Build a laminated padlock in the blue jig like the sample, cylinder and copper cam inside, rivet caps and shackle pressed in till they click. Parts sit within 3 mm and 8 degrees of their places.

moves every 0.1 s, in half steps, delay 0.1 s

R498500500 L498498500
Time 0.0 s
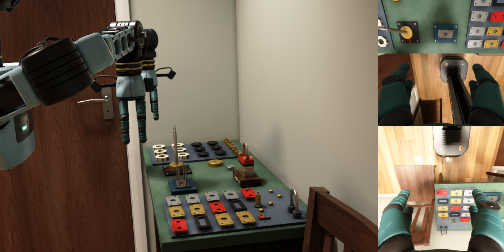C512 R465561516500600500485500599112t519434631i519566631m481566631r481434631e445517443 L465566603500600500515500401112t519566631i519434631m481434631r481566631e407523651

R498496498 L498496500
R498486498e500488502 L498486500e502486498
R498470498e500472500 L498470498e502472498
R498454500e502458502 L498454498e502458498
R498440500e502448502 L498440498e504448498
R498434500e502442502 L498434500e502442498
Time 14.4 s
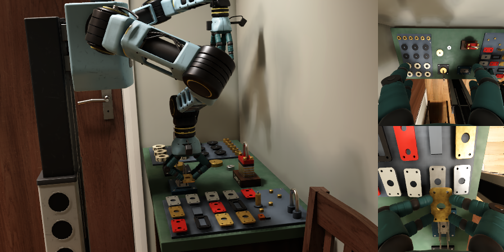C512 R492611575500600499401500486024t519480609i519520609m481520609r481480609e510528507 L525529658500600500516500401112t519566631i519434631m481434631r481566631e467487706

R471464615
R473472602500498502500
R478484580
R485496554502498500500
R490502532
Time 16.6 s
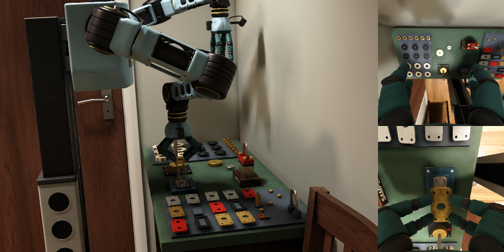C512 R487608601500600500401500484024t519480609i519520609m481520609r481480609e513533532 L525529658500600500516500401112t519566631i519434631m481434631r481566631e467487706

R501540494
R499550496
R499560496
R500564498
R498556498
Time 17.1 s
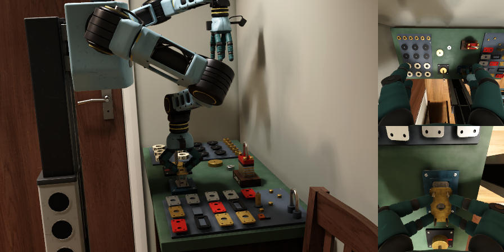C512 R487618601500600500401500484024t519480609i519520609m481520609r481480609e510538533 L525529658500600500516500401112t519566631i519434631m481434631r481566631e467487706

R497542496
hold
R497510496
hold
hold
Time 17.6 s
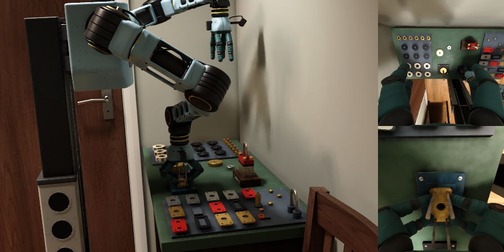C512 R487624600500600500401500484024t519480609i519520609m481520609r481480609e509540533 L525529658500600500516500401112t519566631i519434631m481434631r481566631e467487706

hold
R500502498t500503499i500495498m500495498r500504498
Rt500499500i500500499m500499500r500499500
Rt500498500i500502500m500502500r500498500
R500498498t500496500i500504500m500504500r500496500
R500484498
R500466498
R500434498
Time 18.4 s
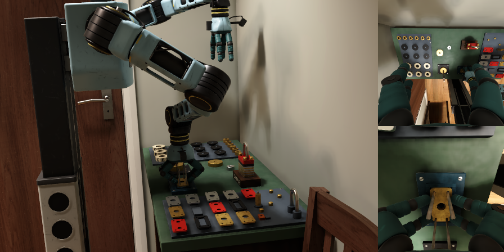C512 R487623600500600500401500484031t519476609i519523609m481523609r481477609e509539533 L525530658500600500516500401112t519566631i519434631m481434631r481566631e467487706

R499408490
R505400465
R513416432498502500500e525444428
R521456398
R526496377498504500500
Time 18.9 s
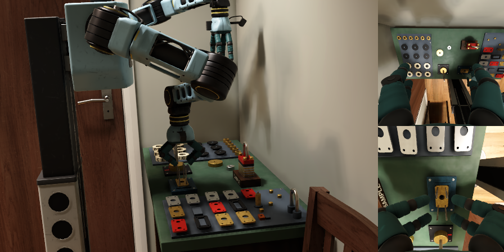C512 R489606592501600500401501485032t519476609i519524609m481524609r481476609e514530523 L525530658500600500516500401112t519566631i519434631m481434631r481566631e467487706

R527526367
R527542369500504500500
R523554388
R517560413
R511552444498502500500
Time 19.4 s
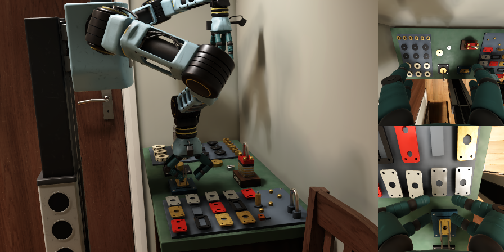C512 R494615568500600501401500487032t519476609i519524609m481524609r481476609e507526500 L525529658500600500516500401112t519566631i519434631m481434631r481566631e467487706

R504540471
R500524488
R499516496
hold
hold
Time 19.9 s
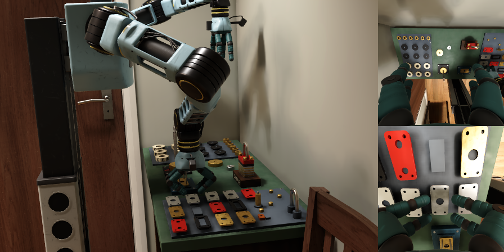C512 R495620564500600500401500488032t519476609i519524609m481524609r481476609e506528499 L525529658500600500516500401112t519566631i519434631m481434631r481566631e467487706

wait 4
R498498500
hold
hold
R500510502
R502520502
R502528502
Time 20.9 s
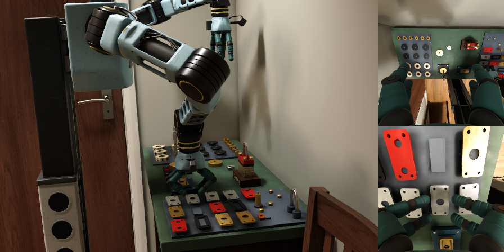C512 R496622565500600499401500488032t519476609i519524609m481524609r481476609e506529499 L525529658500600500516500401112t519566631i519434631m481434631r481566631e467487706

R500526500
R498518500
hold
hold
hold
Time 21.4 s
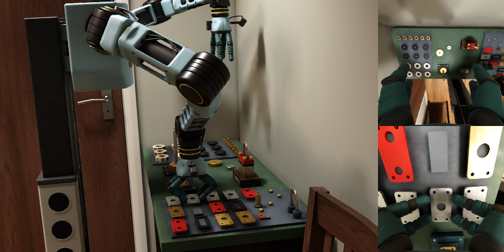C512 R496625565500600500401500488032t519476609i519524609m481524609r481476609e506530501 L525529658500600500516500401112t519566631i519434631m481434631r481566631e467487706

R498490498
R498478498
R498474500
R498474500
R498482500
R500488498
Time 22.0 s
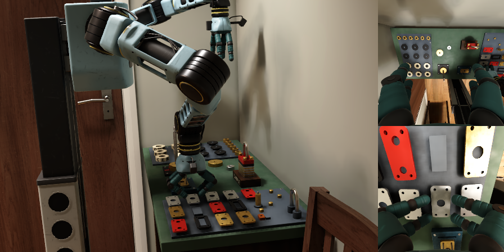C512 R496622565500600500401500488032t519476609i519524609m481524609r481476609e506529499 L525529658500600500516500401112t519566631i519434631m481434631r481566631e467487706

hold
hold
R498498500
hold
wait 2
R498512498
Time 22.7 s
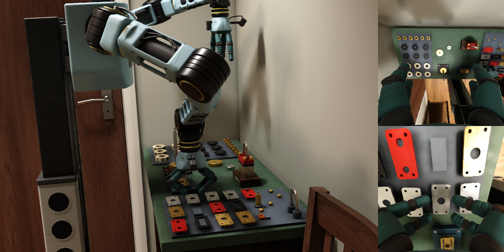C512 R496620565500600500401500488032t519476609i519524609m481524609r481476609e506528499 L525529658500600500516500401112t519566631i519434631m481434631r481566631e467487706

R498522498
R498528498
R498526500
R498518500
hold
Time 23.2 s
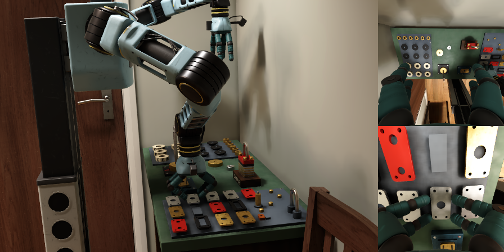C512 R496625565500600499401500488032t519476609i519524609m481524609r481476609e506530500 L525529658500600500516500401112t519566631i519434631m481434631r481566631e467487706

hold
hold
hold
Rt500505500i500495500m500495500r500505500
hold
Rt500505500i500495500m500495500r500505500
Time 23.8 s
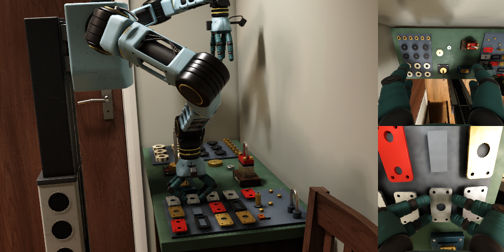C512 R496625565500600500401500488028t519478609i519522609m481522609r481478609e506531501 L525529658500600500516500401112t519566631i519434631m481434631r481566631e467487706

Rt500501499i500498499m500498499r500502499
Rt500503499i500496498m500496498r500504498
Rt500504498i500494497m500494497r500506497
R498494498i500493497m500493497r500507497
R498482500t500505497i500493496m500493496r500507496
R494462515i500492496m500492496r500508496
R489438542t500506497i500491495m500491495r500509495
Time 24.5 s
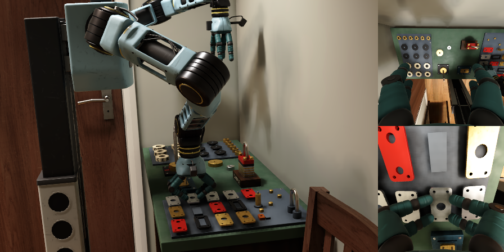C512 R496623565500600500401500488024t519480609i519520609m481520609r481480609e506530500 L525529658500600500516500401112t519566631i519434631m481434631r481566631e467487706

R481428571500498500500
R472428596500496500500e537496578
R469434613
R468438623500496500500
R468446621
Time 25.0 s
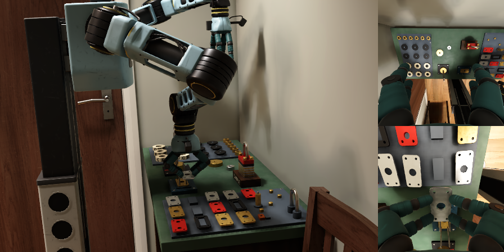C512 R491609584500600499401500486024t519480609i519520609m481520609r481480609e512529515 L525529658500600500516500401112t519566631i519434631m481434631r481566631e467487706

R470458611502496502500
R475476586
R483494555
R490506528
R495508511
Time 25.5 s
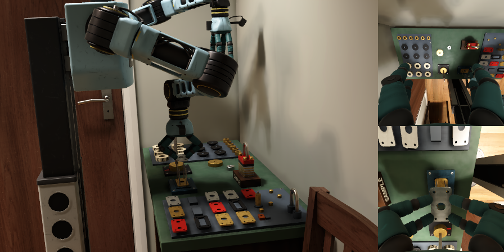C512 R487605601499600500401499484024t519480609i519520609m481520609r481480609e514532532 L525529658500600500516500401112t519566631i519434631m481434631r481566631e467487706

R497506504
hold
hold
hold
hold
hold
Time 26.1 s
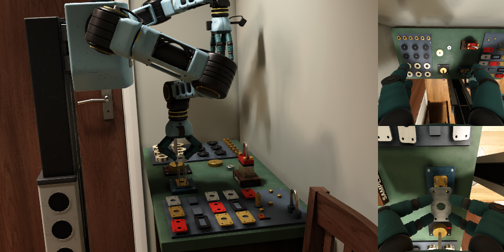C512 R487605602500600500401500484024t519480609i519520609m481520609r481480609e513532532 L525529658500600500516500401112t519566631i519434631m481434631r481566631e467487706

hold
R499500496
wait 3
R499510494
R499522492
R499530492
R499532494
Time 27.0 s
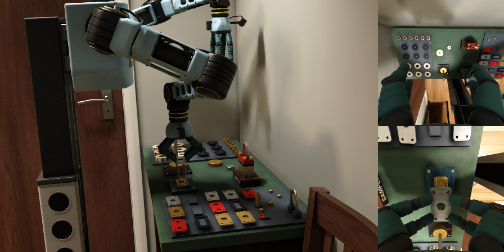C512 R487608601500600500401500484024t519480609i519520609m481520609r481480609e513533532 L525529658500600500516500401112t519566631i519434631m481434631r481566631e467487706

R497538496
R497546496
R497556496
R498560498
R500552498
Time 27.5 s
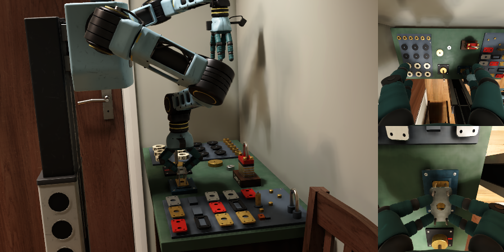C512 R487617601499600500401499484024t519480609i519520609m481520609r481480609e510537533 L525529658500600500516500401112t519566631i519434631m481434631r481566631e467487706

R498538498
R500520498
hold
hold
hold
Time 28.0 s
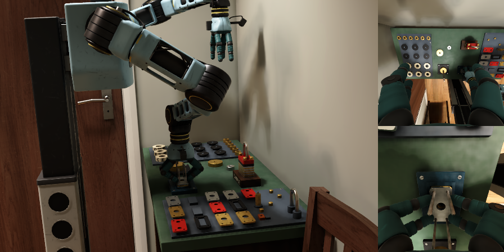C512 R487623601499600500401500484024t519480609i519520609m481520609r481480609e509540533 L525529658500600500516500401112t519566631i519434631m481434631r481566631e467487706

hold
R498500498t500503499i500495498m500495498r500504498
R498502498t500501500i500501500m500501500r500500499
R498500498t500498500i500502500m500502500r500498500
R498498498t500496500i500504500m500504500r500496500
R498486498
R498468498i500503500m500503500
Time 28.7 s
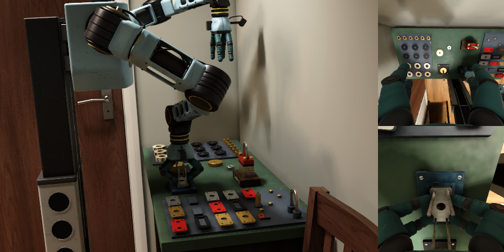C512 R487623601500600500401500484028t519478609i519522609m481522609r481478609e509540533 L525529658500600500516500401112t519566631i519434631m481434631r481566631e467487706

R500438498
R499412492
R498402470
R496410440500498500500
R496448406e513456414
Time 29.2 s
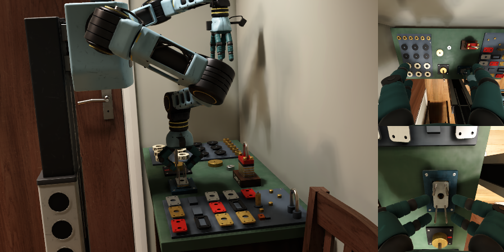C512 R487609599500600501401500484032t519476609i519524609m481524609r481476609e513533528 L525530658500600500516500401112t519566631i519434631m481434631r481566631e467487706

R495486384
R495518370498498500500
R494532366
R494536366498496500500
R492538366
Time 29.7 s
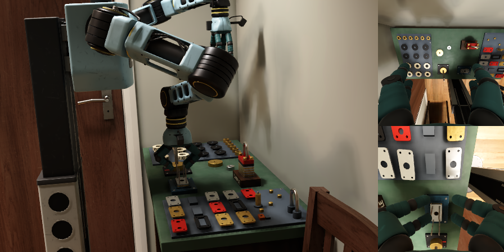C512 R486607578500600501401500483032t519476609i519524609m481524609r481476609e511528509 L525529658500600500516500401112t519566631i519434631m481434631r481566631e467487706

R492538368
R493538372498498500500e420480386
R493536384e414486398
R495536400e416490416
R497530430e441494447
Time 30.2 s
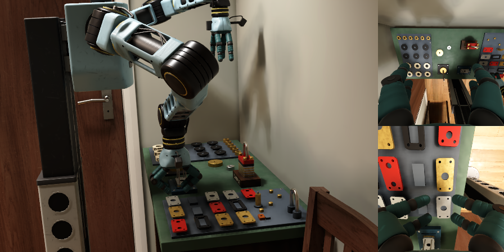C512 R485616549499600500402499481032t519476609i519524609m481524609r481476609e494523482 L525529658500600500516500401112t519566631i519434631m481434631r481566631e467487706

R498524456
R497516478
R499510490
hold
hold
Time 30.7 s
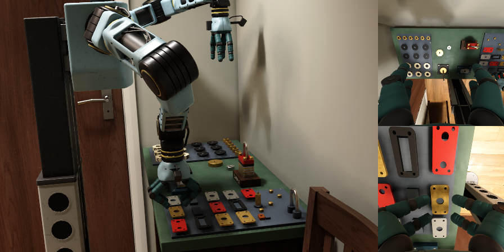C512 R485620542500600500402500481032t519476609i519524609m481524609r481476609e489523478 L525529658500600500516500401112t519566631i519434631m481434631r481566631e467487706

hold
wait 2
R498500502
hold
R498500502
hold
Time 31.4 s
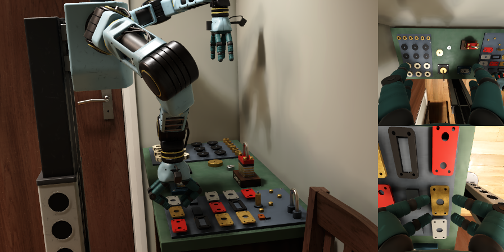C512 R485620542500600500402500481032t519476609i519524609m481524609r481476609e489523478 L525529658500600500516500401112t519566631i519434631m481434631r481566631e467487706

hold
R499510504
R501520506
R501526506
R501526504
R498518500
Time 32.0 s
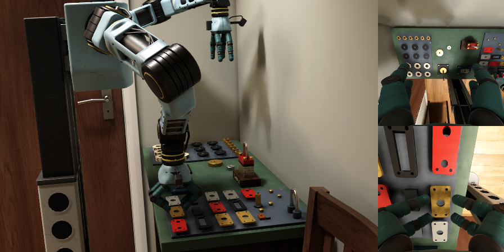C512 R485624542500600500402500481032t519476609i519524609m481524609r481476609e491525480 L525529658500600500516500401112t519566631i519434631m481434631r481566631e467487706

hold
hold
hold
R498488500
R498478500
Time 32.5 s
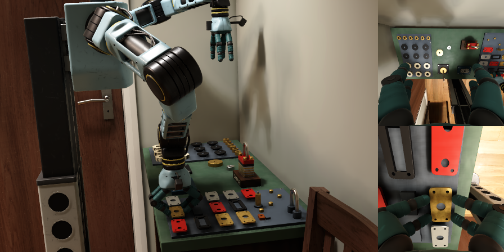C512 R485625542500600500402500481032t519476609i519524609m481524609r481476609e491526481 L525529658500600500516500401112t519566631i519434631m481434631r481566631e467487706

R500474500
R498476500
R498482500
R498488500
hold
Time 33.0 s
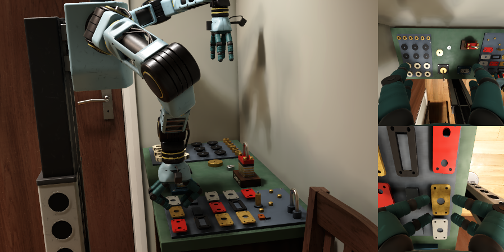C512 R485621542500600500402500481032t519476609i519524609m481524609r481476609e490523479 L525529658500600500516500401112t519566631i519434631m481434631r481566631e467487706

hold
hold
R500510498
R499520496
R499526496
R498526498
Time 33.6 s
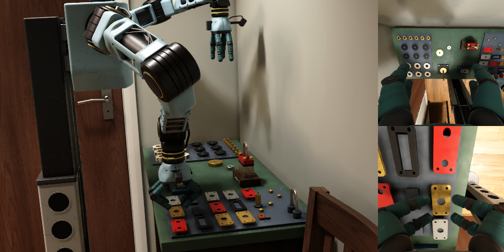C512 R485622542500600500402500481032t519476609i519524609m481524609r481476609e490524480 L525529658500600500516500401112t519566631i519434631m481434631r481566631e467487706

R498518500
hold
hold
hold
R498488500
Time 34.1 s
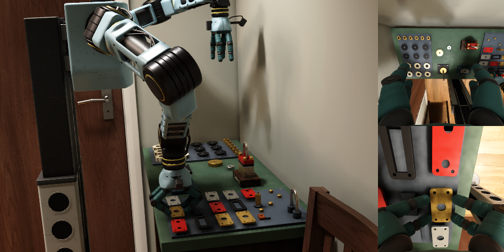C512 R485625542500600500402500481032t519476609i519524609m481524609r481476609e491526481 L525529658500600500516500401112t519566631i519434631m481434631r481566631e467487706

R498478500
R498474500
R498476498
R498482498
R498488498
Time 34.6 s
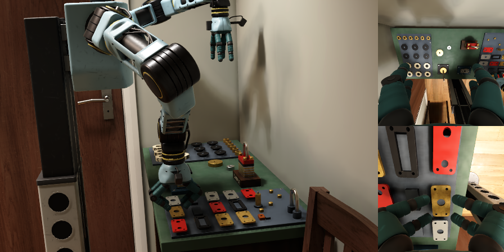C512 R485621542500600500402500481032t519476609i519524609m481524609r481476609e490524479 L525529658500600500516500401112t519566631i519434631m481434631r481566631e467487706

hold
hold
R500498500
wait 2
R498500500
R498506500
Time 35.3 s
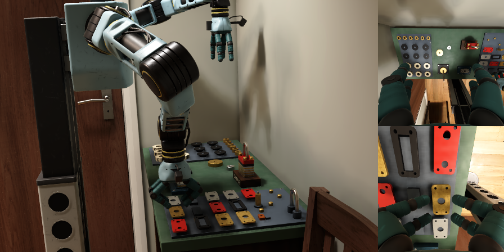C512 R485620542500600500402500481032t519476609i519524609m481524609r481476609e489523479 L525529658500600500516500401112t519566631i519434631m481434631r481566631e467487706

R498516500
R498524500
R498528500
R498522500
hold
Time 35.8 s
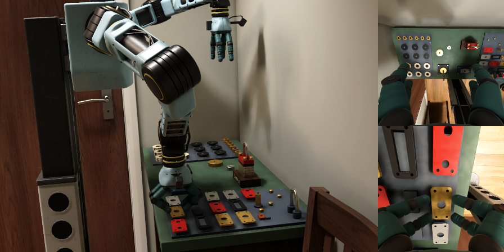C512 R485624542500600500402500481032t519476609i519524609m481524609r481476609e490525480 L525529658500600500516500401112t519566631i519434631m481434631r481566631e467487706

hold
R498502500
hold
hold
Rt500505500i500495500m500495500r500505500
hold
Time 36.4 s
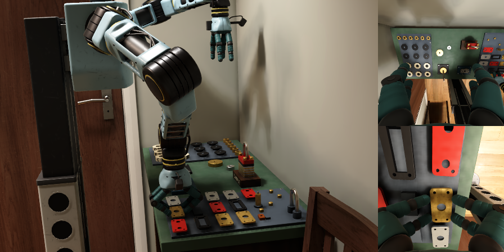C512 R485625542500600500402500481032t519476609i519524609m481524609r481476609e491526481 L525529658500600500516500401112t519566631i519434631m481434631r481566631e467487706

Rt500505500i500495500m500495500r500505500
Rt500500499i500499499m500499499r500501499
Rt500503498i500495497m500495497r500505497
Rt500504498i500494497m500494497r500506497
R500498500i500493497m500493497
R499490504t500505498r500507497
R500482512i500492496m500492496r500508496
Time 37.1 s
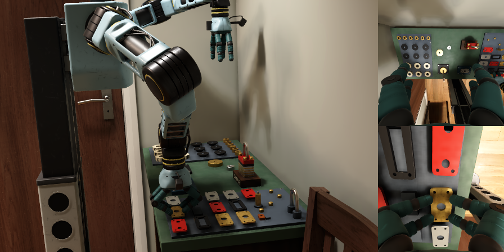C512 R485625542500600500402500481024t519480609i519520609m481520609r481480609e491526481 L525529658500600500516500401112t519566631i519434631m481434631r481566631e467487706

R499470538t500506497i500491495m500491495
R499462569r500509495
R499456597e557524567
R499456615500502500500e566530586
R500458623
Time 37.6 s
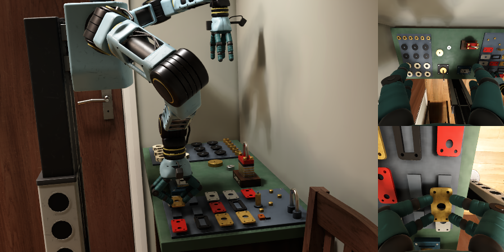C512 R486619554500600500402500481024t519480609i519520609m481520609r481480609e498529489 L525529658500600500516500401112t519566631i519434631m481434631r481566631e467487706

R500458625
R499458627502502500500
R499456625
R499458625502502500500
R500460621500502500500
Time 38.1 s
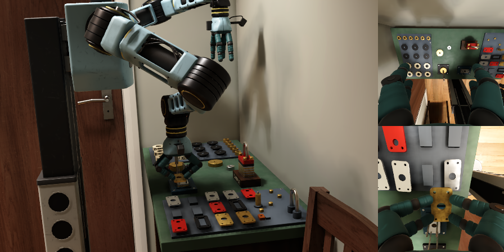C512 R486610579500600500402500483024t519481609i519520609m481520609r481480609e509535512 L525529658500600500516500401112t519566631i519434631m481434631r481566631e467487706

R499466611
R499474595
R497486567502502500500
R497496541
R499502520
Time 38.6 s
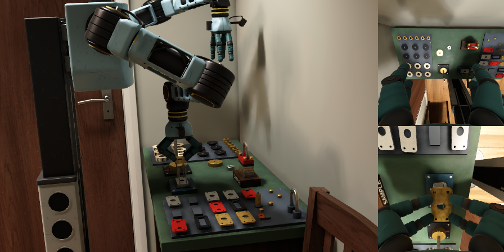C512 R487605600499600499401499484024t519481609i519520609m481520609r481480609e511537529 L525530658500600500516500401112t519566631i519434631m481434631r481566631e467487706

hold
R500502502
hold
hold
hold
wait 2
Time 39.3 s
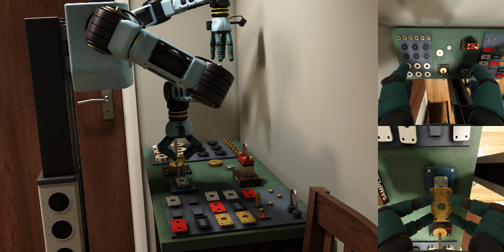C512 R487605602500600500401500484024t519481609i519520609m481520609r481480609e511537530 L525529658500600500516500401112t519566631i519434631m481434631r481566631e467487706

R497498496
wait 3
R499510494
R501522492
R501530492500498500500
R501532494
R499538494
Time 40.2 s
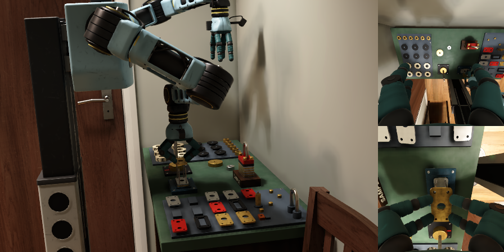C512 R487609601500600500401500484024t519481609i519520609m481520609r481480609e510539530 L525529658500600500516500401112t519566631i519434631m481434631r481566631e467487706

R497542496
R498552498
R498556498
R498550498
R500536498
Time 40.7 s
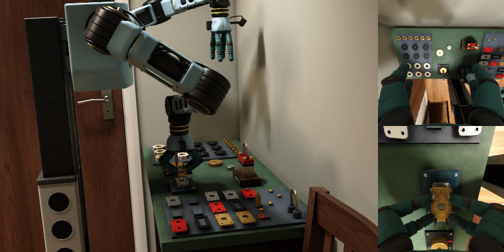C512 R487619601499600500401499483024t519481609i519520609m481520609r481480609e507542531 L525529658500600500516500401112t519566631i519434631m481434631r481566631e467487706

hold
R498508498
hold
hold
hold
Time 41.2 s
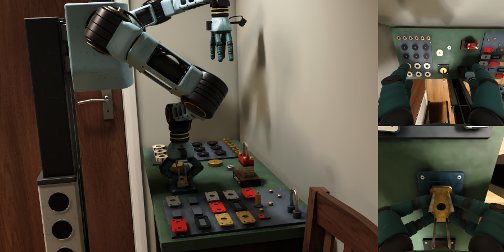C512 R487623601500600500401500483024t519480609i519520609m481520609r481480609e507543531 L525529658500600500516500401112t519566631i519434631m481434631r481566631e467487706

R500500498t500504497i500493496m500493496r500506496
R500502498t500501499i500498499m500498499r500502499
R500500498t500499500i500501500m500501500r500499500
R500496498t500497500i500504500m500504500r500497500
R500484498t500496500r500496500
R498466498
R497434496
R497408490
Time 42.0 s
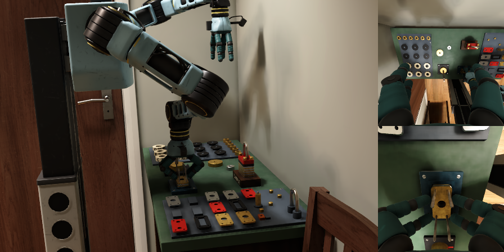C512 R487618601500600500401500483031t519476609i519524609m481524609r481477609e508542530 L525530658500600500516500401112t519566631i519434631m481434631r481566631e467487706

R493408463r500499500
R489428429
R484472397500498500500
R482514379
R481544371498496500500
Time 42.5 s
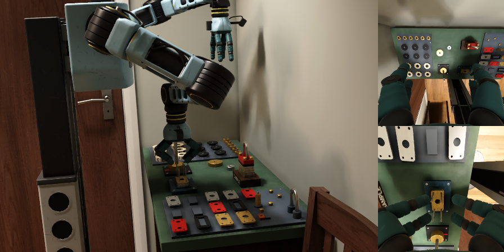C512 R485607587500600501402500483032t519476609i519524609m481524609r481476609e509536516 L525530658500600500516500401112t519566631i519434631m481434631r481566631e467487706

R481556371
R482556383
R483552401
R487542431500498500500
R490532457
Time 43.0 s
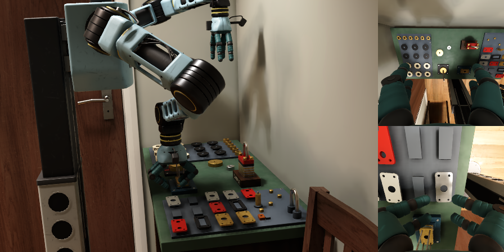C512 R482617565500600500402500481032t519476609i519524609m481524609r481476609e502534497 L525529658500600500516500401112t519566631i519434631m481434631r481566631e467487706

R495520478
R497512490
hold
hold
R500500498
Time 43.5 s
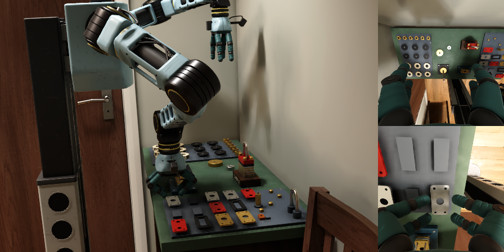C512 R482620562500600500402500480032t519476609i519524609m481524609r481476609e500534495 L525529658500600500516500401112t519566631i519434631m481434631r481566631e467487706

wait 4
R498500500
hold
hold
R500510502
R500520502e506506513
R500528502
